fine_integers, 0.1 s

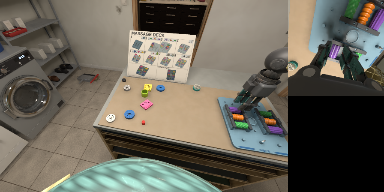R 636 -298 94, 1 -2 -100, -97 -23 -1, 36. Camera 125 26 539, 65 23 -73, 34 -94 0
63592,-29808,9371,24608,-19416,293,3598

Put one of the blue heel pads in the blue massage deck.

64365,-23519,9304,24975,-19019,155,3598
